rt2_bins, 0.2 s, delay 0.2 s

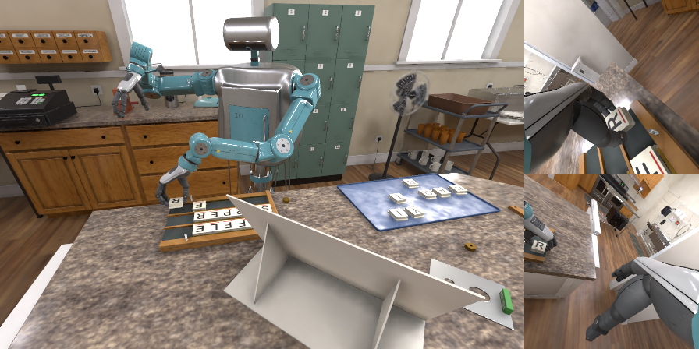R 421 -342 314, 0 0 -100, 100 0 0, 96, tips 15 -12 123, 21 106 124, 4 106 125. L 564 -61 63, 11 6 -99, -57 82 -2, 40, tips 15 -19 124, 21 -73 126, 4 -74 125. Base. Camera 1064 506 542, -80 -37 -48, -42 91 -1

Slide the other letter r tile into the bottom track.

0 128 128 128 128 128 128 0 128 128 128 128 128 128 128 128 128 129 129 121 128 129 129 190 128 128 128 128 128 128 128 128 128 128 128 128
